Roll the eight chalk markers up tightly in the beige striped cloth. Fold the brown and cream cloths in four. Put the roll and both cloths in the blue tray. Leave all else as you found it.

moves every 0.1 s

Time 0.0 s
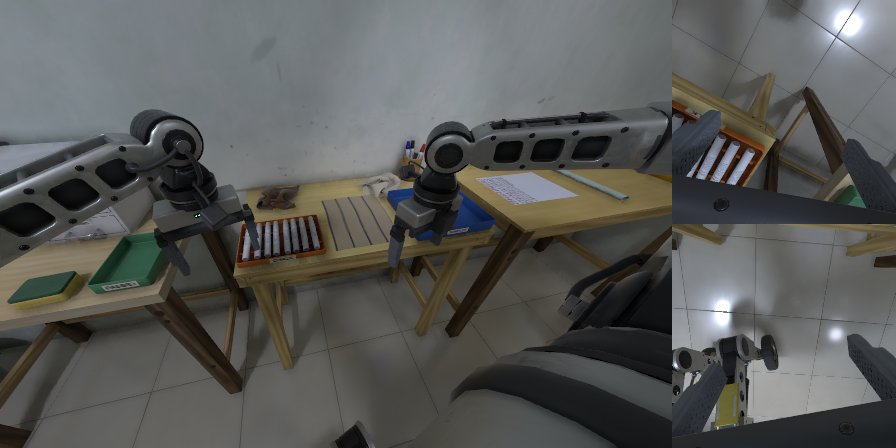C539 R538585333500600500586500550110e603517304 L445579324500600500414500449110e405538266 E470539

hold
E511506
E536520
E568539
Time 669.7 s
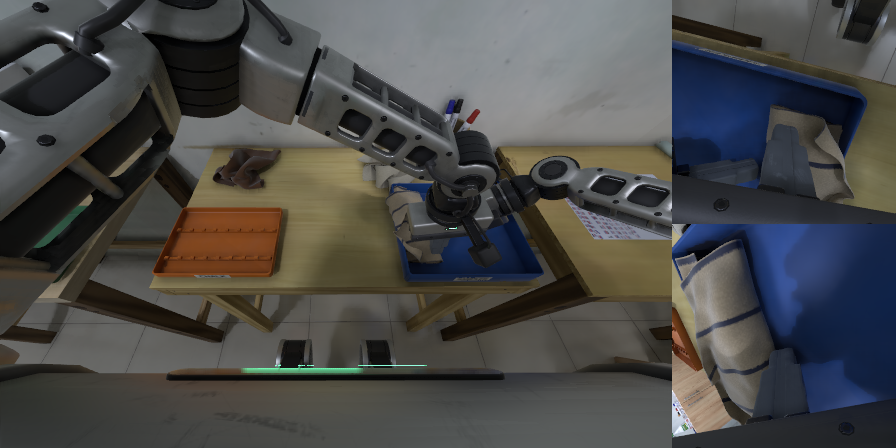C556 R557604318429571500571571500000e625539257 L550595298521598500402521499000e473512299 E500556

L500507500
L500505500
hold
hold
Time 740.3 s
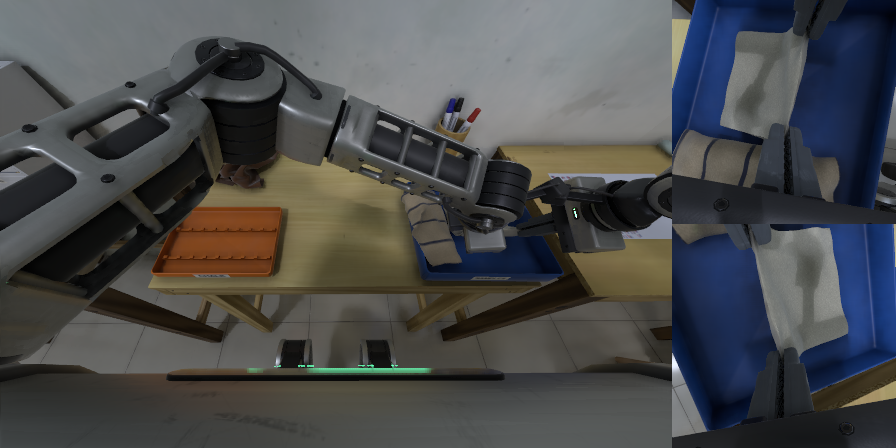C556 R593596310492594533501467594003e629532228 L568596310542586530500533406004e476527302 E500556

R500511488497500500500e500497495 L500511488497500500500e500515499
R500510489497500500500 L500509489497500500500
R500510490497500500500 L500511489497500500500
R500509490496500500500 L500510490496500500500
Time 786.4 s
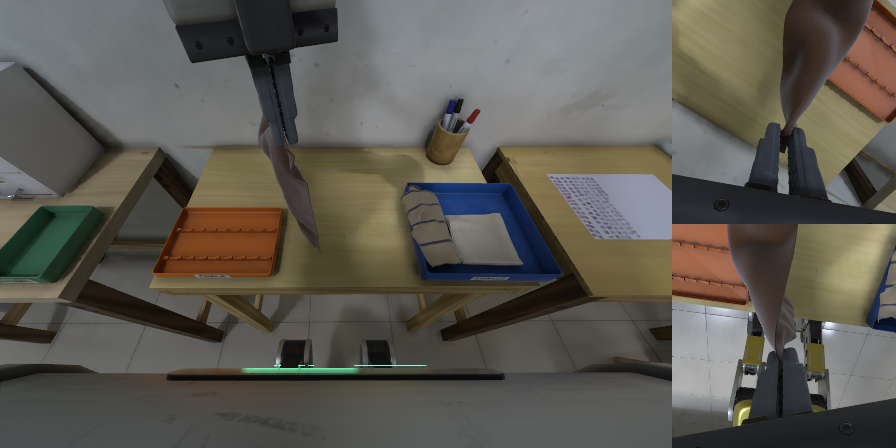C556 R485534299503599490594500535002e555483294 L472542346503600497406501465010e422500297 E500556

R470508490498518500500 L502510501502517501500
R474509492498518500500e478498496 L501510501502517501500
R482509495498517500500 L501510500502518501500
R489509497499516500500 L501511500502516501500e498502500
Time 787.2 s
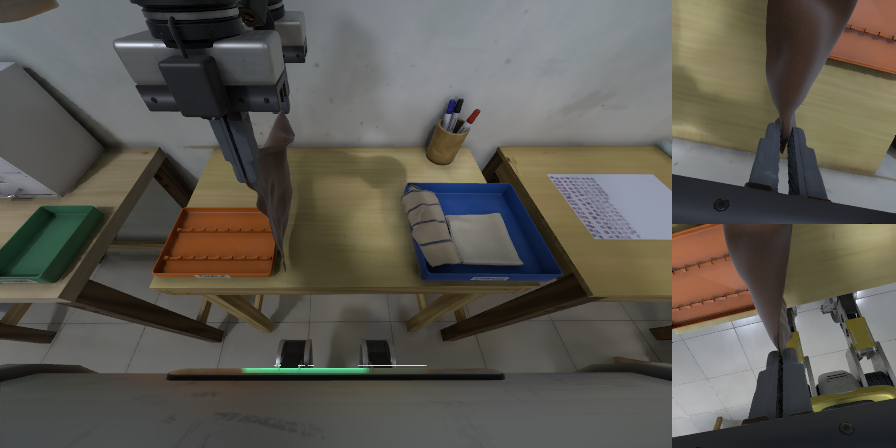C556 R476545295500599486600500500002e548484295 L476553346500600500400500499009e423504299 E500556

R522521500 L521520500
R521519500 L521519500
R520515500 L520515500
R519512500 L519512500
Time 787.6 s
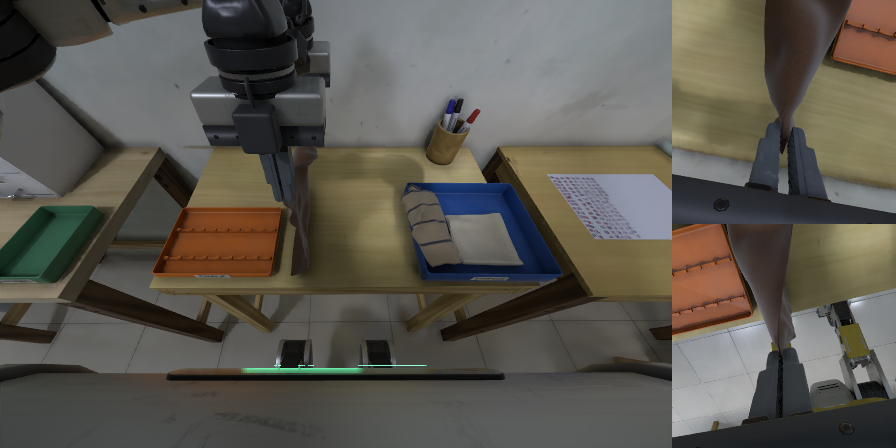C556 R484552295500599486600500500002e557487297 L484561346500600500400500499009e429508301 E500556

R519510500e516500499 L519510500
R519510500 L519510500
R519509500 L519509500
R519509499 L519508500
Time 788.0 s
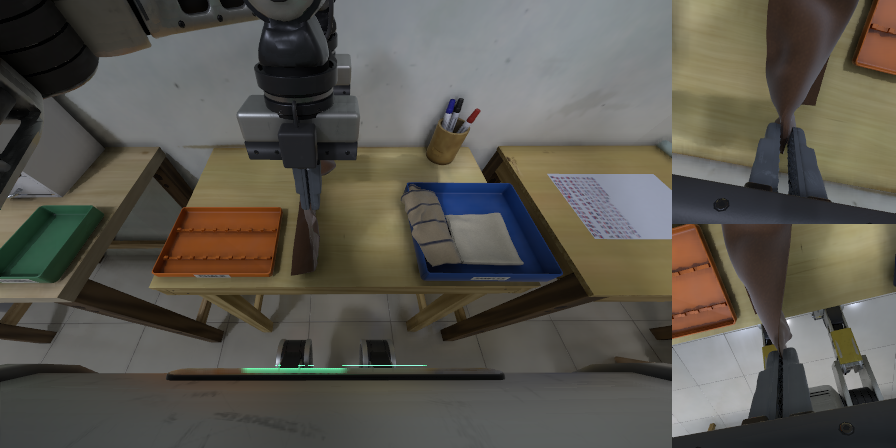C556 R492556295500599486600500500002e564487297 L492565347500600500400500499009e436510303 E500556

R519509499 L519509500
R519510500 L519510499
R519511501 L519511499
R520511500 L520512500501500500500
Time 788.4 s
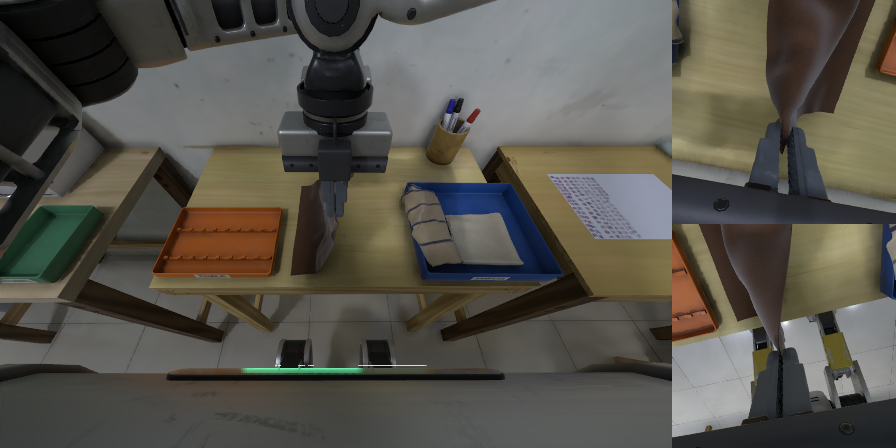C556 R501561295500599486600500500002e572489297 L501569346500600500400500499009e443513304 E500556

R520512500 L520513500
R520513500 L520513500
R520514500e516504497 L520513500
R520514500e516503496 L520514500
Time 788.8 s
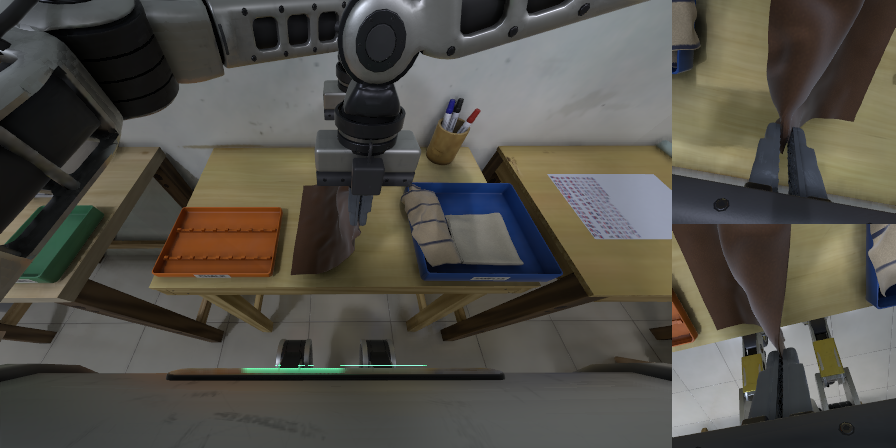C556 R509566295500599486600500500002e579492296 L509574347500600500400500499009e452516304 E500556

R520514500 L520515500
R520515499 L520515500
R521515500 L521516500
R521516500 L521516500
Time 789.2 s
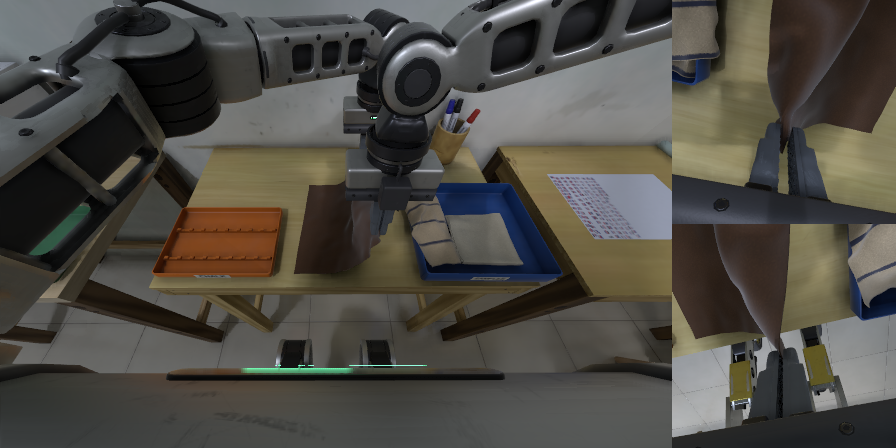C556 R519573295500599486600500500002e587495294 L519582347500600500400500499009e462520303 E500556

R521516500 L521516500
R519516500 L519515500
R512510499 L512510500
R504503500
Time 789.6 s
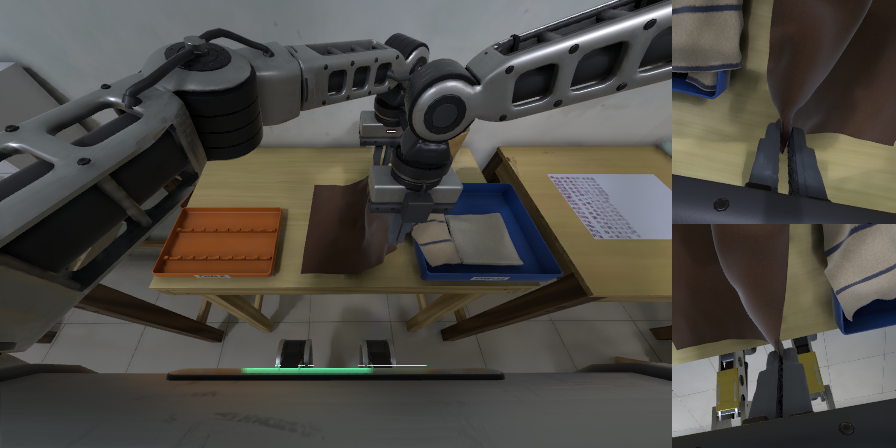C556 R527579295500599486600500500002e593499292 L527588347500600500400500499009e472525300 E500556

L500500500
hold
hold
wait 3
R499500501
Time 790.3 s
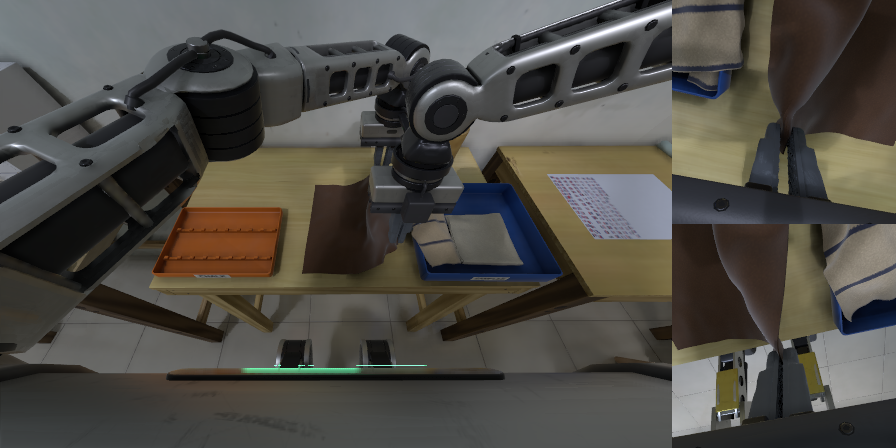C556 R527579295500599486600500500002e593498292 L527588347500600501400500499009e472525300 E500556

hold
R500500500
hold
R499505500500500499500 L500503500500500499500
R497513499500500496500 L500510501500500496500
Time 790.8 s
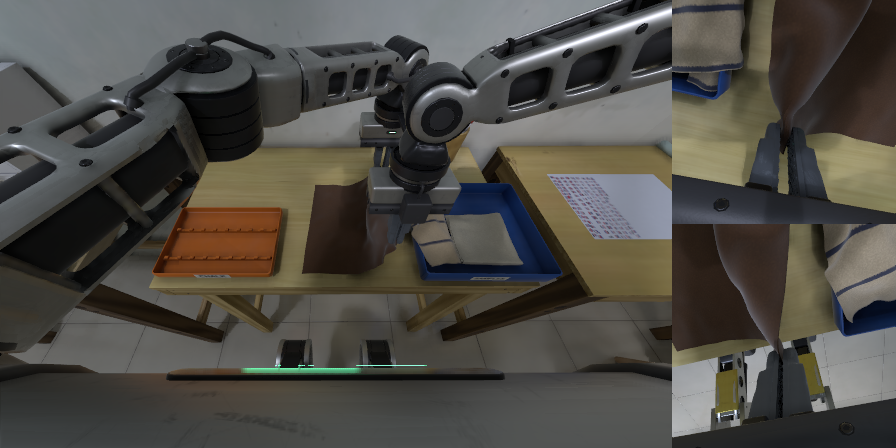C556 R526581295501599486600499500002e592499293 L527589347501600501400501499009e471525300 E500556

R494518499500500494500e479501512 L499514502499500494500
R492518499500500494500 L498512502500500494500
R491515499500500494500 L497509501500500494500
R489511499500500495500 L496507500500500494500
